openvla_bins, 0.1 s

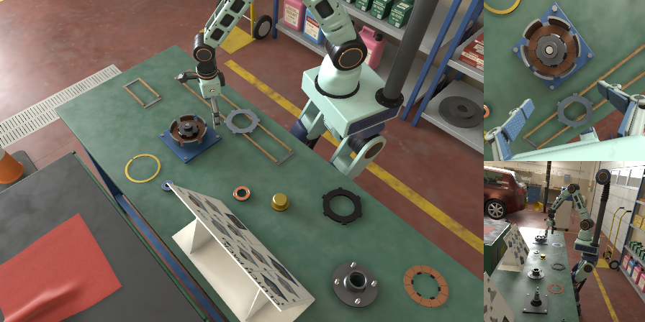R -104 -170 1346, 3 59 81, -27 -77 57, 138. Base. Camera 1077, -3 -59 -80

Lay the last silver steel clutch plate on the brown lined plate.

144 124 132 128 133 135 255 128 128 128
